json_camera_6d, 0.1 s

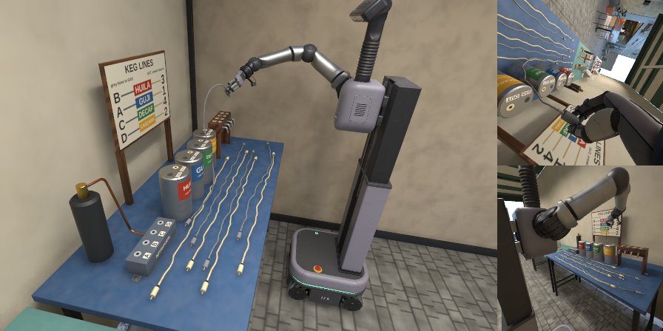R -105 -368 1324, -85 49 19, 9 50 -86, 8, tips 11 30 104, 20 51 106, 5 50 106, -8 36 48. Base. Camera 726, 5 -87 -48
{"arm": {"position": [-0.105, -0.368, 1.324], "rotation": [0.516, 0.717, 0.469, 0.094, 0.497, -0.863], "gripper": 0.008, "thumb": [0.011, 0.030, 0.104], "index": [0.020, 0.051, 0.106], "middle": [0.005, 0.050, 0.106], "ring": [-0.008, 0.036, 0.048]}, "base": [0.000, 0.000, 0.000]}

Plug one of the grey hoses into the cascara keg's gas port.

{"arm": {"position": [-0.137, -0.373, 1.316], "rotation": [0.396, 0.805, 0.441, -0.001, 0.480, -0.877], "gripper": 0.000, "thumb": [0.014, 0.047, 0.098], "index": [0.018, 0.041, 0.103], "middle": [0.005, 0.042, 0.102], "ring": [-0.008, 0.035, 0.048]}, "base": [0.000, 0.000, 0.000]}
